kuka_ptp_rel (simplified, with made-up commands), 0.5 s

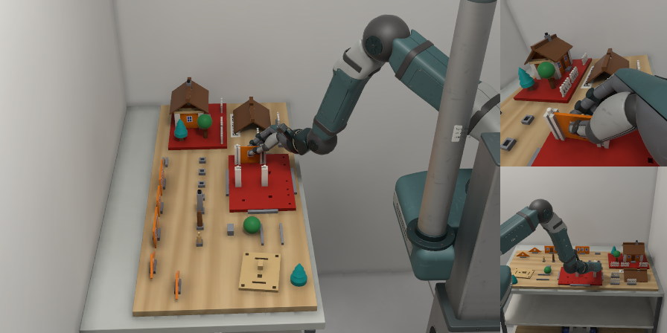R joints -45 60 102 -43 65, 504 498 71, 2 80 -60, 100 -3 1, 0, tips 16 38 124, 24 53 125, 7 54 125. Torso joints 687. Base. Camera -996 527 1118, 81 -1 -59, -2 -100 -1

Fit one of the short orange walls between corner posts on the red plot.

PTP_REL {A1 -0.03, A2 -0.35, A3 0.15, A4 0.19, A5 0.01}
GRIP(10.4)
SET_thumb({thumb_x -0.5, thumb_y -12.2, thumb_z 1.4})
SET_index({index_x 1.1, index_y 9.3, index_z 0.7})
SET_middle({middle_x 0.4, middle_y 8.4, middle_z 0.8})
